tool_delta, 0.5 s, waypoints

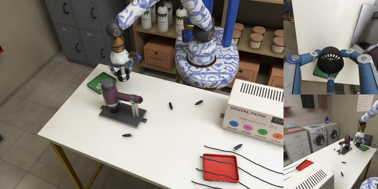R -160 820 947, 0 100 0, -74 0 -67, 51, tips 0 -33 146, 28 17 146, -30 18 146. Base. Camera 935, -6 71 70, 100 9 0

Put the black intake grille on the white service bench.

R494488579500500511485t500534483i461475473m539474474 B500500500
